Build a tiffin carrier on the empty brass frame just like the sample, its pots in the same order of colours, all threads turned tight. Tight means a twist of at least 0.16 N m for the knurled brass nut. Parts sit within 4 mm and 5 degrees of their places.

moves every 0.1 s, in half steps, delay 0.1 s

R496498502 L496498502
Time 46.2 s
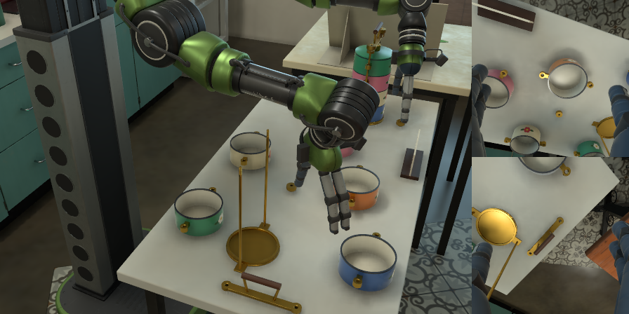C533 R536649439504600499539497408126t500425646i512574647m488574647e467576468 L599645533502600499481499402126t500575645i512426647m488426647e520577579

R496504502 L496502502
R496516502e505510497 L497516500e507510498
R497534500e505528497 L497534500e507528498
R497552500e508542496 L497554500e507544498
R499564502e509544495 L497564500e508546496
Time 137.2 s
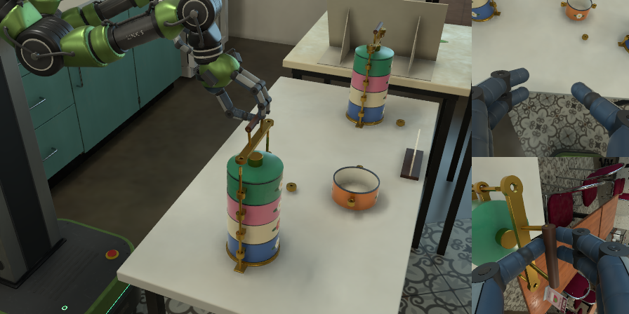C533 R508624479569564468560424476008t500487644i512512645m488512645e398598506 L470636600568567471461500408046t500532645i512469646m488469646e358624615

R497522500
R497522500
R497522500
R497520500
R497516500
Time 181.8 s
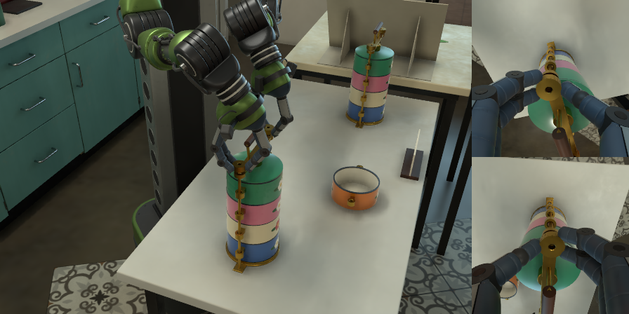C533 R499639456499600501406499535017t500482643i512517646m488516645e446602537 L514639491500600502563502423018t500518644i512483646m488483646e512607586

R503496502496578499500t500501500i500499500m500499500 L502496501494578501500t500499500i500500499m500499500
R503496502497510500500t500499500i500501500m500502500 L502496501497510500500t500501500i500499500m500498500
R502498504499440502500t500498500i500502500m500502500 L502498504499440502500t500503500i500497500m500497500
R502498504500388500500 L500498503500388500500
R502498504500362500500 L500498503500362500500i500498500
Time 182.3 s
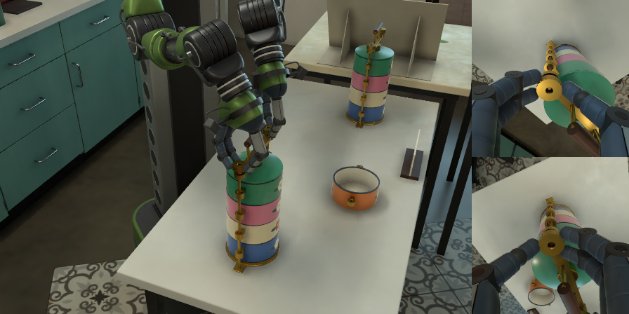C533 R499639456499600501417499556021t500480644i512519646m488518646e447605541 L515639492499600501544501410023t500521645i512481646m488480646e514610590

R500496503500352497500 L502498501500352497500
R500496503500350497500 L503498502500350497500
R502496504501376496500t500498501i500500501m500502501 L503496502500376497500t500499500
R503496505502424497500t500503500i500496499m500498500 L502496504500422497500t500494498i500504499m500505499
R502496504501492498500t500510497i500491497m500492498 L502496504501492498500t500499500i500501500m500501500
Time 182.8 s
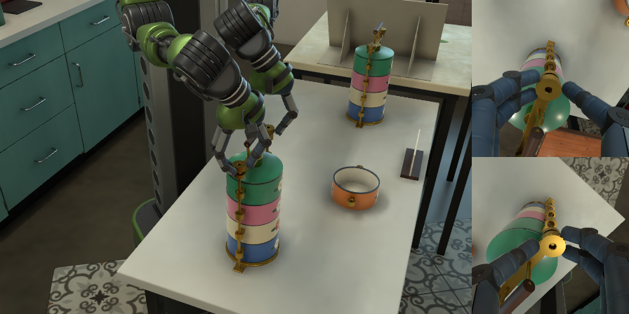C533 R499639456500600499408500461024t500479644i512520646m488520646e448595530 L515639491499600500599501488024t500521645i512480646m488479646e510601579

R500496503502562501500t500516494i500486495m500486495 L501498506500562500500t500494498i500505499m500505499
R502496501500614500500t500510496i500490497m500489496 L500498503500614500500t500490497i500508498m500507498
R502496501500640500500t500505499i500495499m500493498 L502498504500638500500t500495499i500505499m500503499
R500496503498648499500i500496499 L500496503498648499500t500496499m500503499
R500496503498650499500m500493498 L499496502497650500500t500496498i500503499
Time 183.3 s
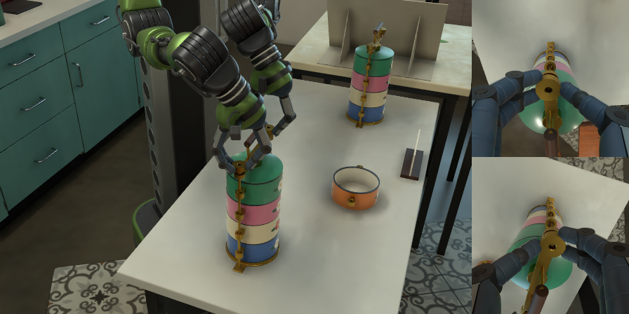C533 R499639456499600501401499515018t500482644i512517646m488518646e447600534 L515639491499600501578501438018t500518644i512483646m488483646e511605584

R503496502498624499500t500503499i500497499m500496499 L499496502497624500500t500497499i500501499m500502499
R503496502497576500500t500501500i500501500m500501500 L502496501497576500500t500499500i500499500m500499500
R503496502497508500500t500499500i500502500m500502500 L500498503497508500500t500501500i500498500m500498500
R502498504499438502500t500498500i500502500m500503500 L502498504499438502500t500502500i500497500m500497500
R501498506499388502500 L502498504499388502500i500498500
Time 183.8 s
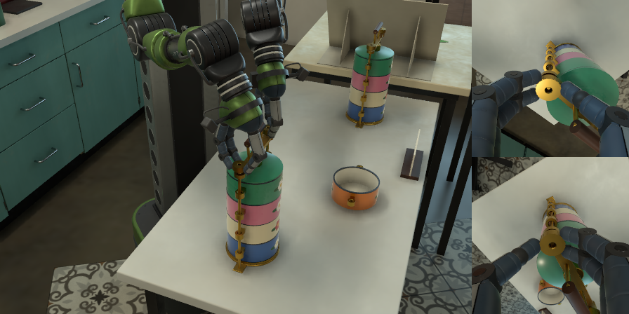C533 R499639456500600500426500567021t500481644i512519646m488519646e447605542 L515639491500600501531501405021t500519645i512482646m488481646e515610590

R499498504500362500500 L502498504500362500500
R500498503500354497500 L500498503500354497500
R502496501500350497500t500501500 L500498503500350497500
R502496504501376496500t500499501 L503496502500376497500t500501501m500499501
R502494504502422497500t500505499i500495499m500495499 L503496502500422497500t500494498i500504499m500504499
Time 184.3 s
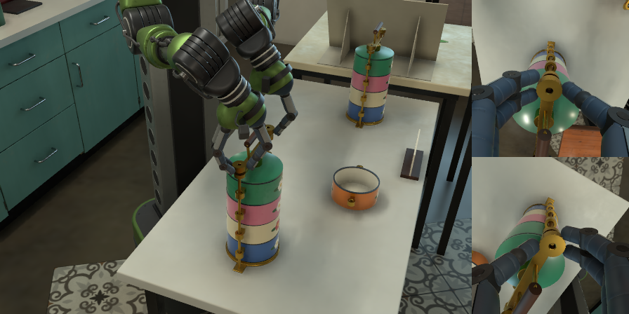C533 R499639456499600499403499475023t500480644i512520646m488521646e447598532 L515639492499600500596501473024t500521644i512480646m488480646e510603582

R501496506501492498500t500512496i500490497m500490497 L502496504501492498500t500486495i500510497m500510497
R499496504502562501500t500516494i500487496m500487496 L499498504501562498500t500482492i500514495m500515495
R500496503500614500500t500510496i500491497m500491497 L499496504500614500500t500488496i500511497m500510497
R500496503500640500500t500505499i500494499m500494499 L499496504500640500500
R500496503498648499500 L500496503498648499500i500509497
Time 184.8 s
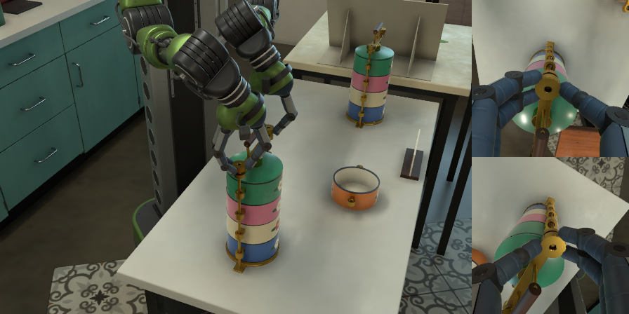C533 R499639456499600500400499493017t500483644i512517646m488517646e447597532 L515639491499600501590501456018t500517644i512483645m488483645e510603581

R500496503498650499500t500506498 L500496503497650500500t500489496i500508497m500508497
R503498502498624499500t500504499i500497499m500497499 L502496501497624500500t500494498i500504499m500504499
R503498502497578500500t500501500i500500499m500501500 L502496501497578500500t500499500i500500501m500499500
R503498502497510500500t500499500i500502500m500502500 L502496501497510500500t500501500i500499500m500498500
R502498504497440500500t500498500i500503500m500503500 L502498504497440500500t500502500i500498500m500498500
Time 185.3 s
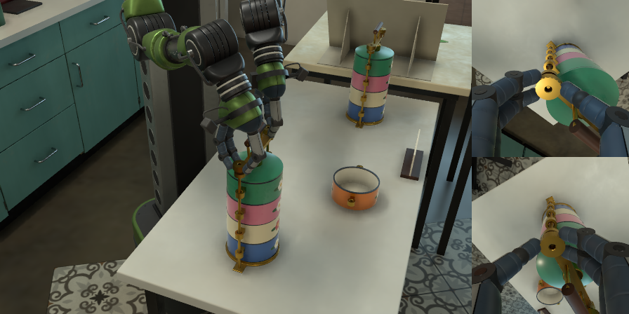C533 R499639456500600501429499571019t500482645i512518646m488518646e447605542 L515639491501600501526501403020t500519644i512482646m488482646e515610590

R501498506500388500500t500498499 L502498504499388502500i500499499
R502498504500362500500 L502498504500362500500
R500496503501352498500 L502498501498354499500
R502496501500350497500 L502498501500350497500
R502494504501376496500t500497501 L502496501500376497500t500501501i500499501m500499501
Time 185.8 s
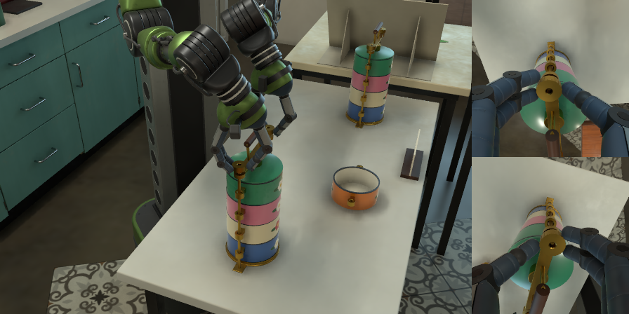C533 R499639456498600500400498496024t500480644i512521646m488521646e447600535 L515639492499600500588501453023t500521644i512481646m488480646e511605584

R502496504502424497500t500505499i500494498m500494498 L502496504500422497500t500494498i500504499m500505499
R502496504501492498500t500513495i500488496m500488496 L502496504501492498500t500487495i500510497m500511497
R500496503500562500500t500520492i500484494m500483494 L501498506500562500500t500482493i500515495m500515495
R502496504499612502500t500515494i500487496m500486495 L500496503500614500500t500488496i500511497m500509497
R502496504500640500500t500511496i500491497m500488496 L500496503500640500500t500494499i500506499m500504499
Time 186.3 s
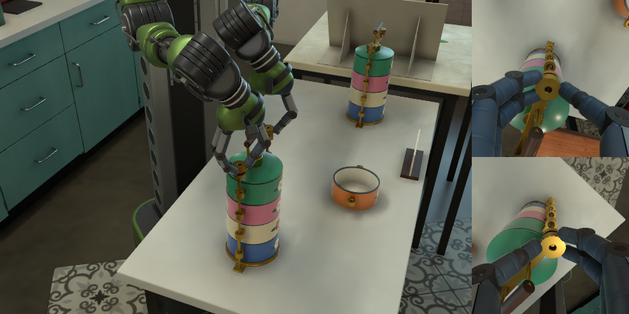C533 R499639456499600500403500474016t500483643i512516645m488518645e448594529 L515639491499600500597501475016t500517643i512483645m488484645e509601579

R502496504498648499500 L500496503498648499500
R500496503498650499500i500491497 L500496503497650500500t500493498i500506498m500505499
R502496501497624498500t500506498i500495498m500494498 L499496502497624500500t500496499i500503499m500503499
R503496502497578498500t500501500i500500501m500500501 L502496501497578500500t500500499i500500499m500500499
R503496502497508500500t500499500i500502500m500502500 L502498501497510500500t500501500i500499500m500499500
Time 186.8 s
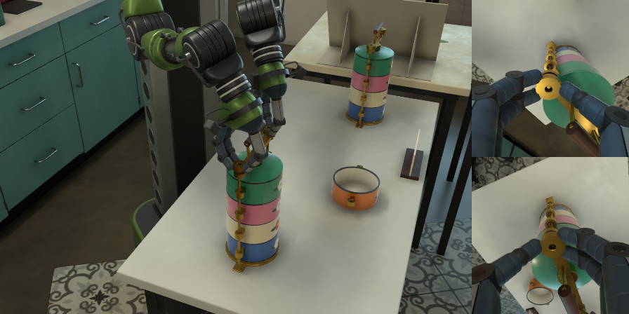C533 R499639456500600501425499567017t500483643i512516645m488518646e447605541 L515639491500600501532501405017t500518644i512483646m488484646e514609589

R503496505499438502500 L500498503499440502500t500502500i500498500m500498500
R501498506499388502500 L500498503499388502500m500498500
R501498506500362500500 L502498504500362500500
R500498503500354497500i500498499 L502498504500352497500
R503496502501350498500 L502498504500350497500t500499499
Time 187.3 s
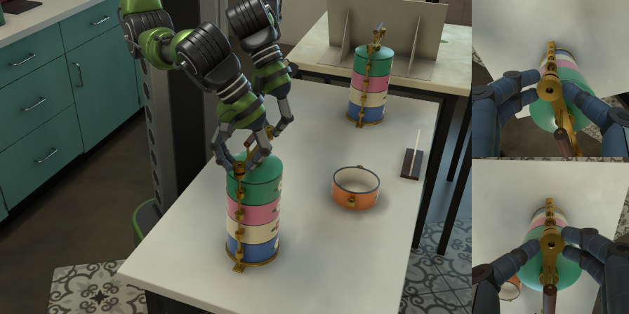C533 R499639456498600500402499518021t500481643i512520646m488520646e446603538 L515639492499600501576502435023t500521644i512481646m488481646e512607587

R503496502502376497500t500496502i500501501m500502501 L503496502500376497500t500500501i500501500
R502494504502422497500t500504499i500496499m500495499 L503496502500424497500t500493498i500506498m500506498
R502496504501492498500t500513496i500489497m500489497 L502496504500492497500t500486495i500512496m500511497
R499496504500562500500t500519492i500485495m500484495 L499498504500562500500t500484493i500513495m500513495
R500496503499614502500t500514494i500488496m500487495 L500496503500612500500t500486494i500512496m500512496
